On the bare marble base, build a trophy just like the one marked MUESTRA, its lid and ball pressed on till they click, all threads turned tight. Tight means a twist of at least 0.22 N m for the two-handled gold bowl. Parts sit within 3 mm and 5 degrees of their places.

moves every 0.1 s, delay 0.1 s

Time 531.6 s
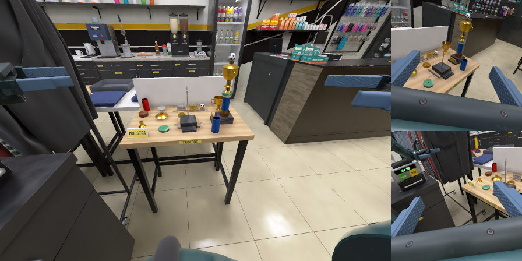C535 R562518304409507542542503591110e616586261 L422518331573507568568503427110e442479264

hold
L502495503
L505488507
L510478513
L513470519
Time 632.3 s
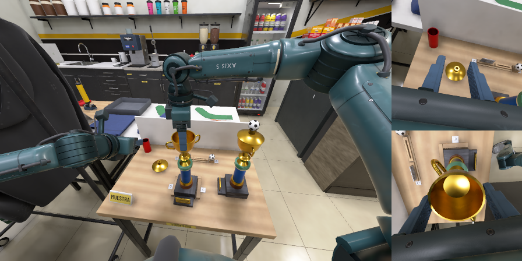C535 R491570330501600500507500400080e562508309 L442579342508556582599501490037e375544257

R501499500501498500500
R500494500501488500500
R498489500500475500500
R498490500499459500500
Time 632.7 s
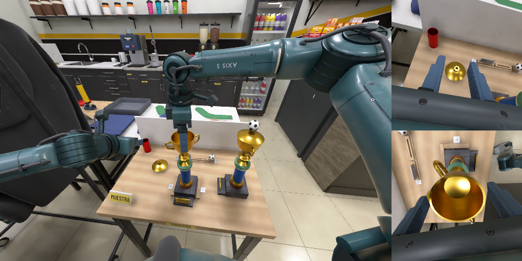C535 R491569330501600501513501401092e562508308 L442579342508556582599501490037e375544257

R499495500500447500500
R500499500500441500500
R500500500500440500500
R500500500500440500500
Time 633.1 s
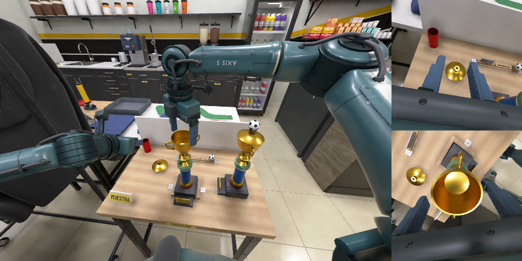C535 R490566330501600500574499432092e562511310 L442579342508556582599501490037e375544257

R500500500500441500500
R500500500500440500500e500507503
R500500500500440500500
R500500500500439500500
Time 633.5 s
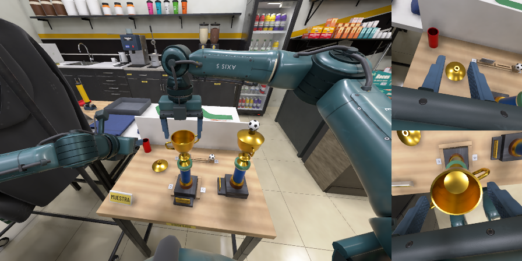C535 R490566330501600500599499512092e563516312 L442579342508556582599501490037e375544257

R500501500500440500500
R499500500500441500500
R500500500500440500500
R500500500500440500500
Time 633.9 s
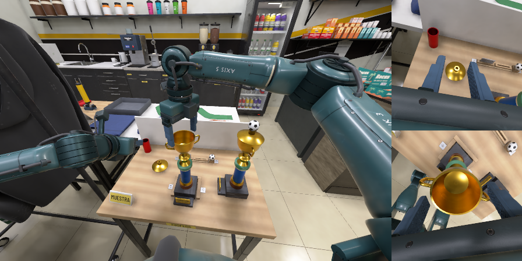C535 R490566330501600500554499584092e562519313 L442579342508556582599501490037e375544257

R500500500500440500500
R500500500500440500500e500504501
R500500500500440500500
R500500500500440500500
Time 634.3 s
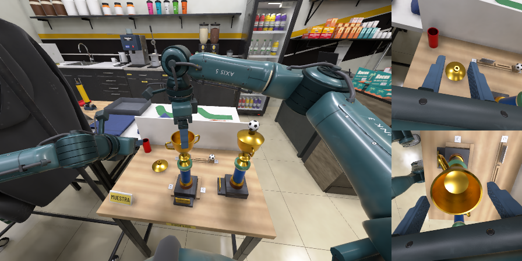C535 R490566330501600501460500592092e562523314 L442579342508556582599501490037e375544257

R500501500500440500500
R500500500500439500500
R500500500500440500500
R500500500500441500500
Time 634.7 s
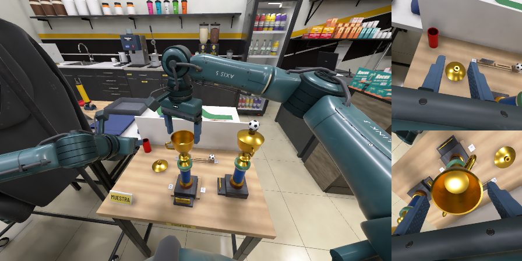C535 R490566330501600501408500539092e562525315 L442579342508556582599501490037e375544257

R499500499500440500500e498503501
R499500499500440500500e501492498
R500500500500440499500
R501499501500440500500
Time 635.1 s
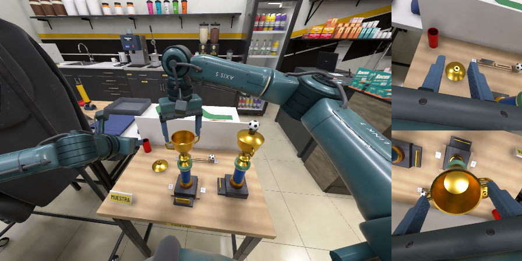C535 R490566330500600501411500455092e562526315 L442579342508556582599501490037e375544257

R500501500500444500500
R500506500500464500500
R500511499500486500500
R500510500
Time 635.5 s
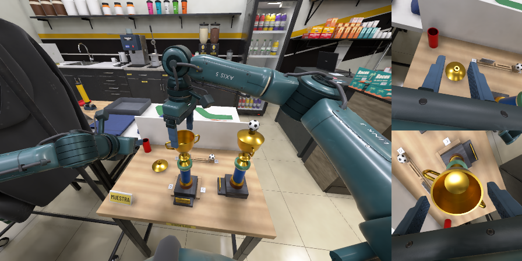C535 R490567330500600500466500406092e562528315 L442579342508556582599501490037e375544257

R500506501500500500476
hold
hold
hold
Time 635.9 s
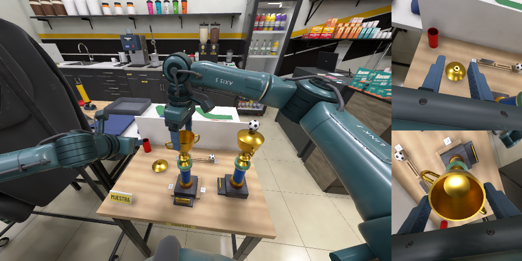C535 R490570330500600500466500406081e562529316 L442579342508556582599501490037e375544257

hold
hold
R501500500500524500500e501494499
R501501500500547500500
R501501500500557500500
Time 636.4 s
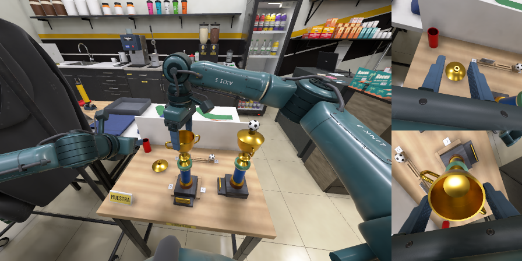C535 R490570330500600500455500411080e562528315 L442579342508556582599501490037e375544257

R501501500500557499500
R501501500500558499500
R501501500500558500500
R501501500500557500500
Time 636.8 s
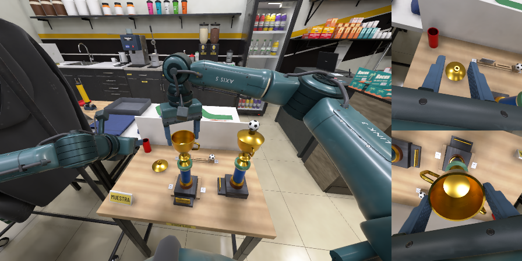C535 R490570330500600500404501473080e563526315 L442579342508556582599501490037e375544257

R501501501500557499500e500491498
R501501501500558499500
R501501501500558499500
R501501501500558500500
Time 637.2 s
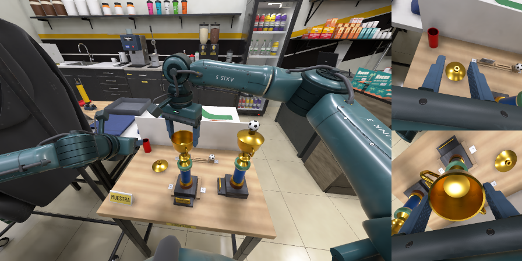C535 R490570330501600501415500553080e563523314 L442579342508556582599501490037e375544257

R501501500500558500500
R501501500500558500500
R501501501500557499500
R501501501500558499500e500491497
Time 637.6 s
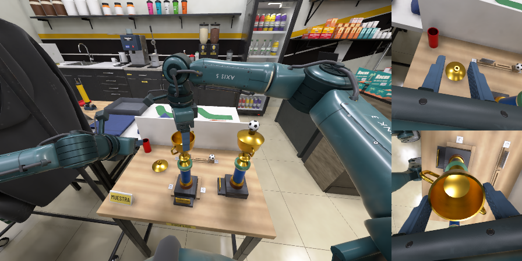C535 R490570330501600501483500599080e563521314 L442579342508556582599501490037e375544257

R501501501500558500500
R501501501500557500500
R502501500500557500500
R501501500500558500500e500489496
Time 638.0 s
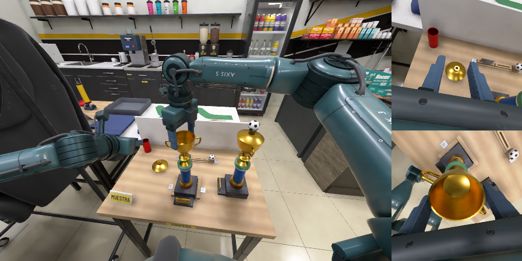C535 R490570330501600500562499579080e563518313 L442579342508556582599501490037e375544257

R501501501500558500500
R501501501500557499500
R501500501500557499500
R501500501500558500500
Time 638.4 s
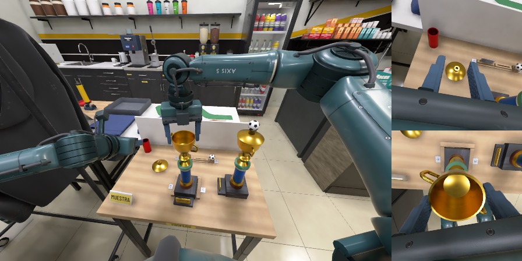C535 R490570330501600500600499507080e563513311 L442579342508556582599501490037e375544257

R501500500500558499500
R501500500500558499500e497486494
R501500501500558499500
R502500500500558499500
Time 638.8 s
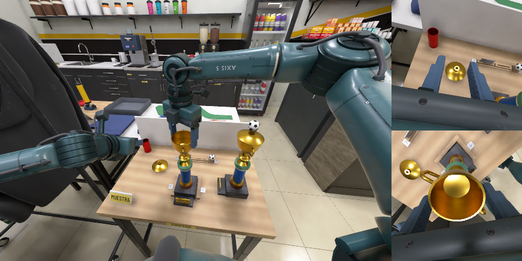C535 R490570330501600500572499430080e562509309 L442579342508556582599501490037e375544257

R501500500500554500500
R501500500500535500500
hold
hold
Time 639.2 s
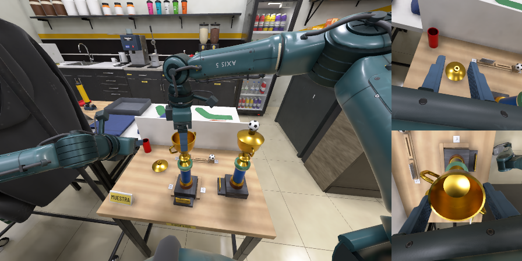C535 R491570330501600500508500400080e561504307 L442579342508556582599501490037e375544257

hold
R500500501500500500512
R500499501500498500500
R499494500500488500500
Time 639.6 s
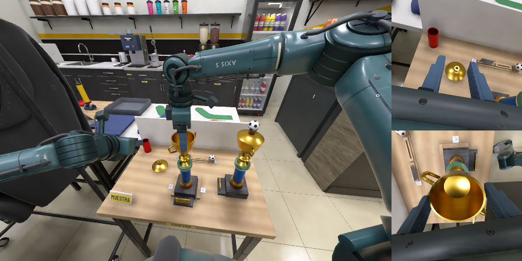C535 R491570331501600500507500400088e561504307 L442579342508556582599501490037e375544257

R499489499500475500500
R499490499500459500500
R499495500500447500500
R500499501500441500500
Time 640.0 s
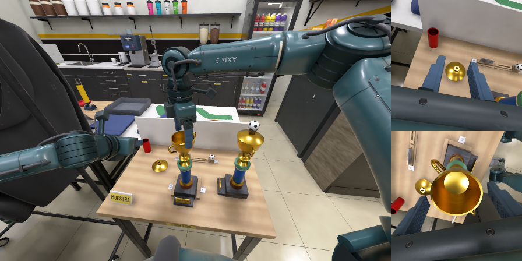C535 R490567330501600500549500413092e562505307 L442579342508556582599501490037e375544257

R500500500500440500500e502509504
R500500500500439500500
R500500500500440500500
R500500500500440500500
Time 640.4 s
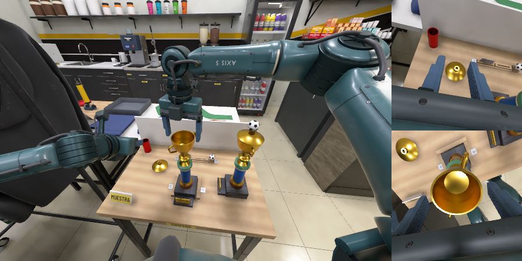C535 R490566330501600500598499482092e562510310 L442579342508556582599501490037e375544257

R500500500500440500500
R500500500500440500500
R500501500500440500500
R500501500500439500500e501507502
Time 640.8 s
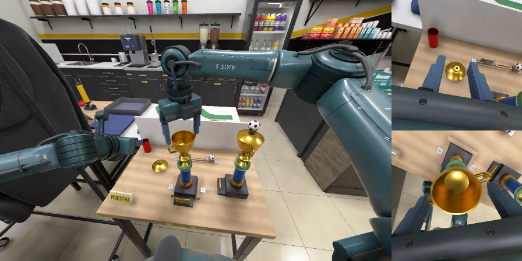C535 R490567330501600500570499571092e562516312 L442579342508556582599501490037e375544257

R500500500500439500500
R500499500500440500500
R500500500500440500500
R500500500500440500500
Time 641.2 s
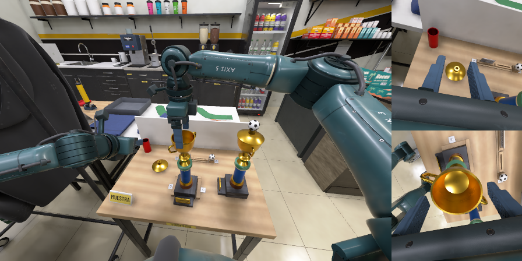C535 R490566330501600501490500599092e562519313 L442579342508556582599501490037e375544257

R500500500500440500500
R500500500500439500500
R500502500500440500500e500506502
R500506500500445500500
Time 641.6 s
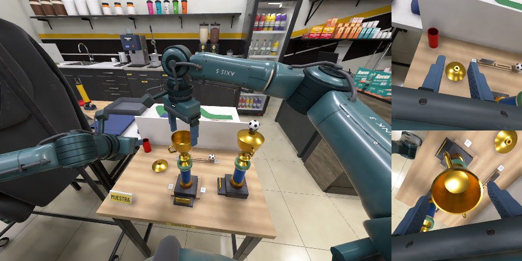C535 R490566330501600501423500564092e562522314 L442579342508556582599501490037e375544257

R500511500500453500500
R500510500500471500500
R499505500500489500476
R500502500
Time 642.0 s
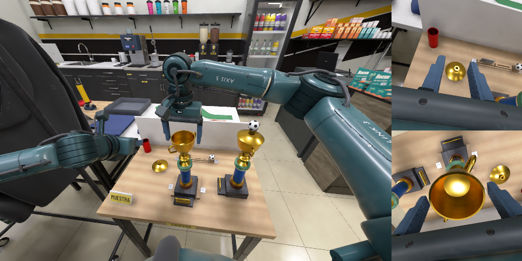C535 R490570330500600501401500514092e563526315 L442579342508556582599501490037e375544257

R500501500
R500500500500500500500
hold
hold
hold
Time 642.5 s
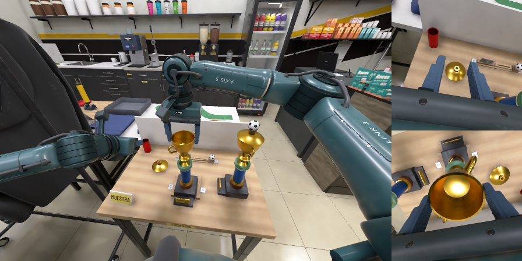C535 R490570330500600501401500514079e563526315 L442579342508556582599501490037e375544257

hold
R500500500500522500500
R500500500500544500500
R500500500500554500500
R500500500500555500500e500491498
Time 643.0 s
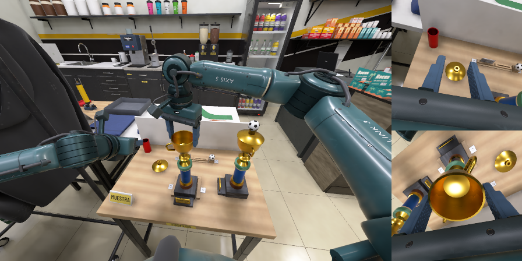C535 R490570330501600501414500551079e563525315 L442579342508556582599501490037e375544257

R500500500500555500500
R500500500500555500500
R500500500500554500500
R500500500500554500500
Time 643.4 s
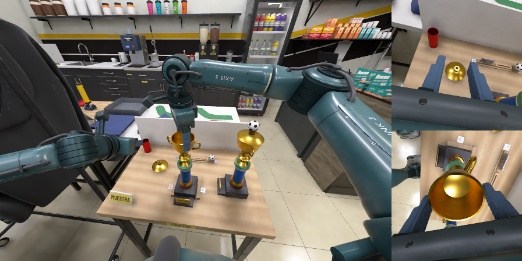C535 R490570330501600501487500599079e563522314 L442579342508556582599501490037e375544257

R500500500500554500500
R500500500500555500500
R500500500500555500500e500491497
R500500500500555500500
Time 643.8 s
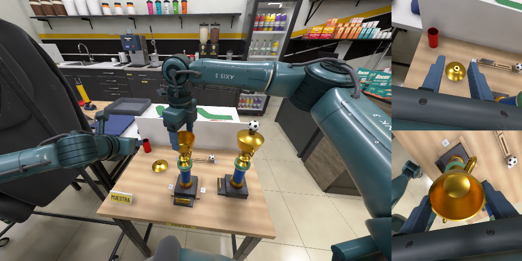C535 R490571330501600500553499585079e563520313 L442579342508556582599501490037e375544257

R500500500500555500500
R500500500500555500500
R500500500500554500500
R500500500500555500500e500488495
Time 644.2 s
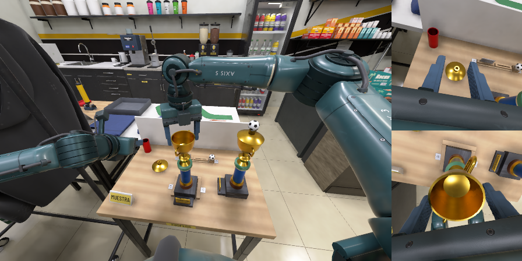C535 R490570330501600500598499521079e563516312 L442579342508556582599501490037e375544257

R500500500500554500500
R500500500500554500500
R500500500500554500500
R500500500500553500500
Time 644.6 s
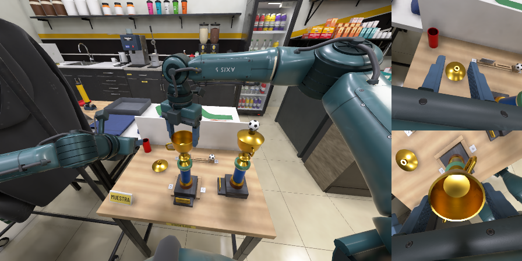C535 R490570330501600500584499446079e562512310 L442579342508556582599501490037e375544257

R500500500500543500500
R500500500500530500500
R500500500500517500500
hold
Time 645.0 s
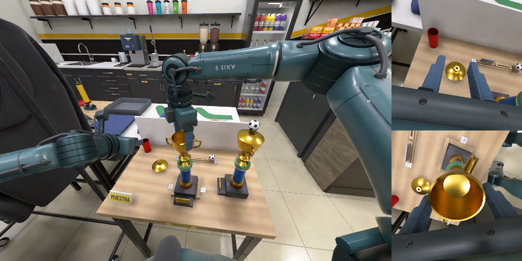C535 R490570330501600500544500410079e562509309 L442579342508556582599501490037e375544257

hold
R500500501
R500500501500502500515
hold
R500500500500501500500
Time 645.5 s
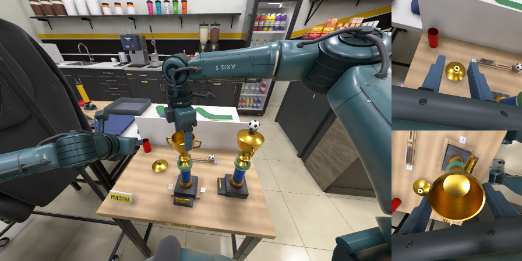C535 R490570330501600500542500409082e562509309 L442579342508556582599501490037e375544257

hold
hold
hold
R500491500500497500500 L502510503
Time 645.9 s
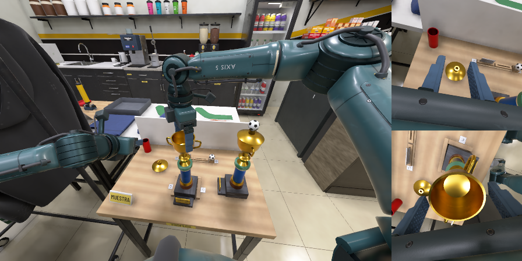C535 R490570330501600500541500409094e562508309 L442579342508556582599501490037e375544257

R500482500500492500500 L504521507500501500503
R500478501500477500500 L506534512500502500500
R501479500500461500500 L508542515500503500500
R505482498500454500500 L509548515500503500500
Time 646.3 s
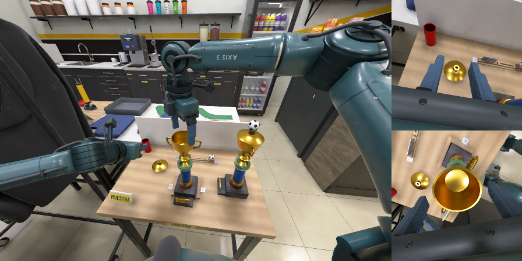C535 R490563330501600500561500421094e562507308 L444589346509557582599501488040e376548260

R512485494500457500500 L510548516500503500503
R527490487500473500500 L510548516500503500500
R540496480500488500500e543497490 L509548516500503500500e515522512
R547499476 L509544516500503500500e516521512
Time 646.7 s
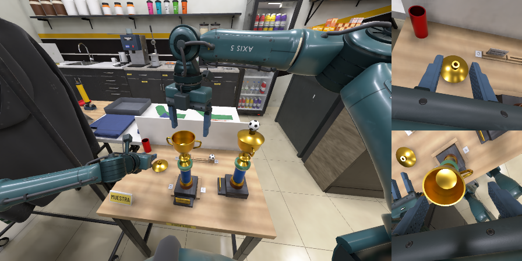C535 R498558327501600500592499460094e568508308 L448610353513557581599501483043e382558265

R548500475 L507538516e516519511
R548500476 L505529514
R548500476 L503518511
R546500477 L501508506
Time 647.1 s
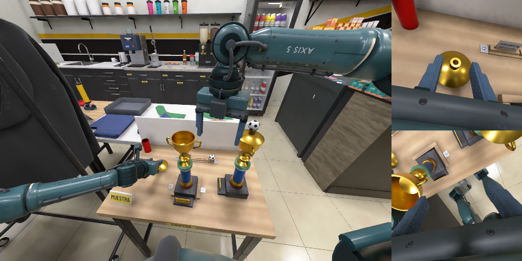C535 R520558315500600500592500461094e594509298 L451625359515557581598502481043e389567270

R543500478 L500502502
R532500483
R522501489
R510501495
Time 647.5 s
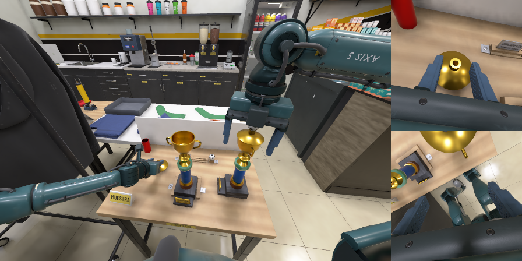C535 R534558308500600500592500461094e607514290 L451625360515557581598501481043e389568270

hold
hold
hold
L500505503
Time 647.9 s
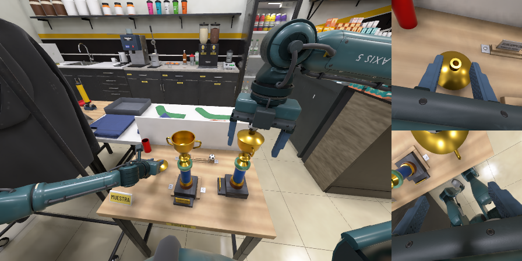C535 R535558308501600500592499461094e607514290 L451626360515557581598501481043e390568270

L501509506
L502511507
L502510507
L502508506
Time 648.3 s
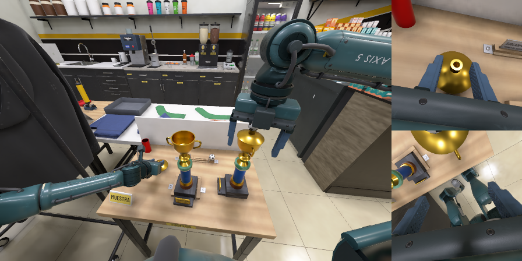C535 R535558308501600500592499461094e607514290 L451630363515557581598502481043e392570272

L501507505
L500504503
hold
hold
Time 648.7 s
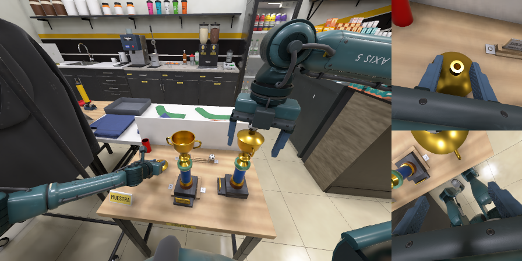C535 R535558308501600500592499461094e607514290 L451631364515557581598501481043e393571273

L500500500500501500467
hold
hold
hold
hold
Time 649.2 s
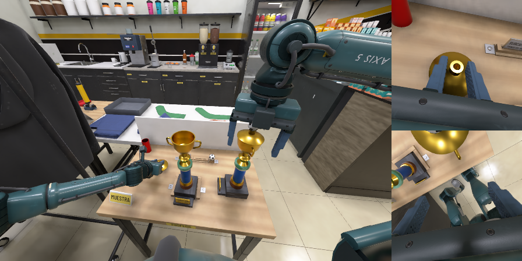C535 R535558308501600500592499461094e607514290 L451631364515557581598501480025e393571273

hold
hold
hold
L500488500
L500475499
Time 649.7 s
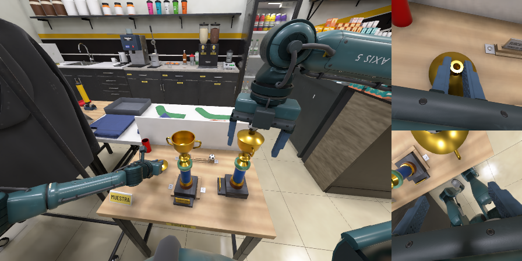C535 R535558308501600500592499461094e607514290 L451631364515557581598501480019e393571272

L502461497500499500500
L503455493
L505448491
L505445490500499500500
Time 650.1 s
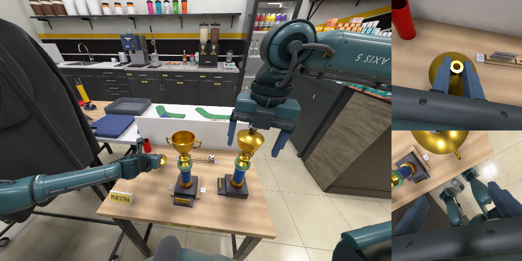C535 R535558308501600500592499461094e607514290 L452617363515557581598501481019e390563273

L506444489
L507445488500501500500
L508445486500504500500
L509445485500507500500
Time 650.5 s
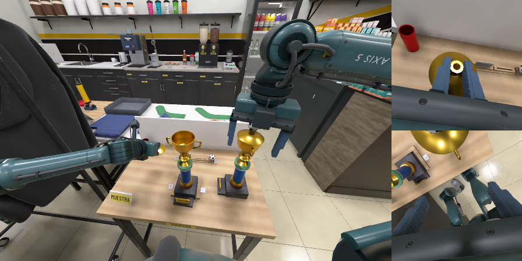C535 R535558308501600500592499461094e607514290 L455594358514557581598501482019e386550272

L511445483500510500500
L512446482500513500500
L513448479500516500500
L517451476500518499500
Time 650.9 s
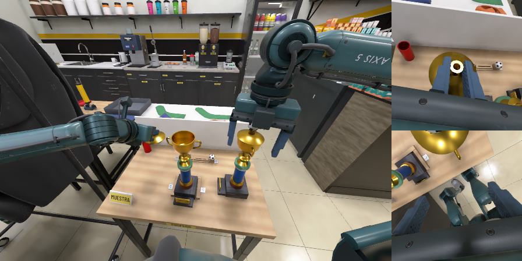C535 R535558308501600500592499461094e607514290 L459571351525557578595501469019e382538268

L525462469500520499500
L533474462500522500500
L537487459500522500500e499490496
L536497461500519500500
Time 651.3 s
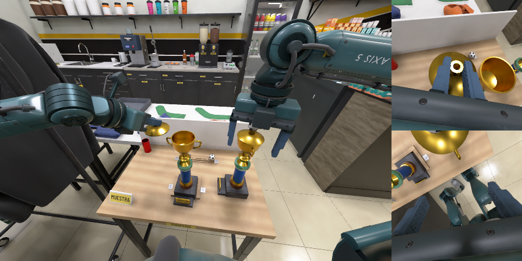C535 R535558308501600500592499461094e607514290 L469555338546557568582501443019e379530263

L528503470500512500500
L519504481500506500500
L510503491
hold
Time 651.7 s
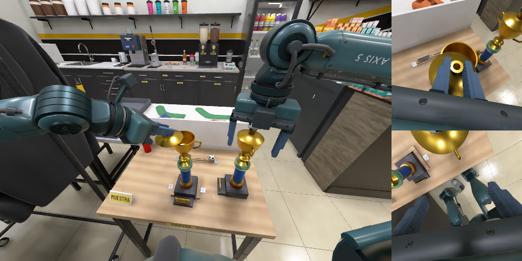C535 R535558308501600500592499461094e607514290 L481554325558557558570502429019e381528264

hold
hold
L508501508
L516501515
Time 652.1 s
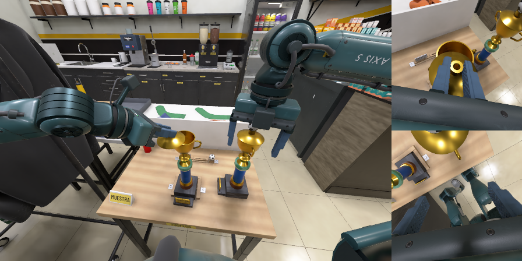C535 R535558308501600500592499461094e607514290 L483555326558557558570502428019e382528266

L519502518
L517503517
L510506510
L504508504
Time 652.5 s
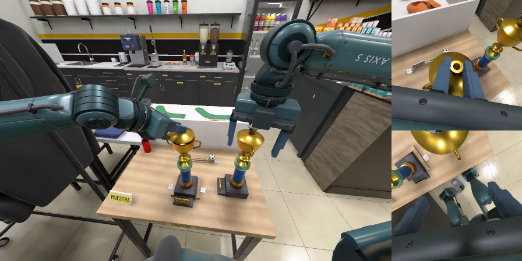C535 R535558308501600500592499461094e607514290 L490556332558557558570502428019e388528273

L500509500
L500509499
L499510500
L499513500499500500500
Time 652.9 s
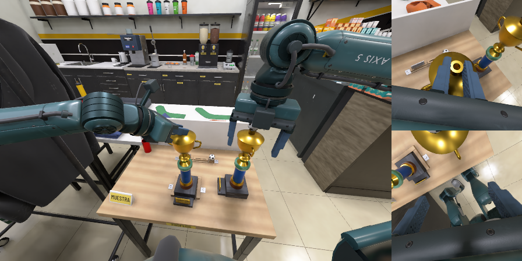C535 R535558308501600500592499461094e607514290 L490559332559556559570502428019e388530274

L499514500
R500500501
hold
hold
L499509500
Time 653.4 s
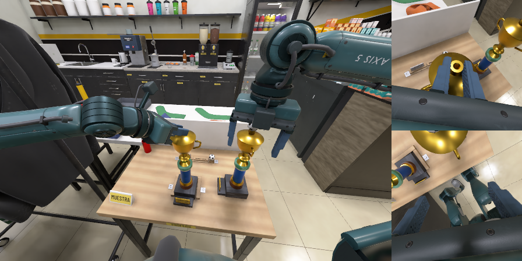C535 R535558308501600500592499461094e607514290 L490559333560554559570502428019e387531274

L499505500
L499501500
L499498500
hold
